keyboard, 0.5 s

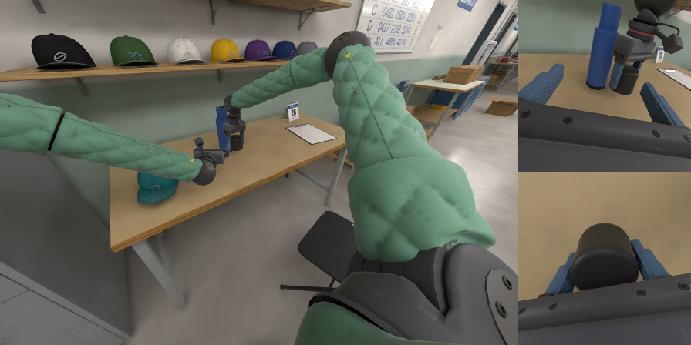R -124 427 851, 0 100 0, -74 0 -67, 72. L -195 354 690, -1 1 100, 100 0 1, 110. Camera 508, 0 59 81, 100 0 0

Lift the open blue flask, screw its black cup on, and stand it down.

R> d7 r121 s6 q30 x10 L> r1 w33
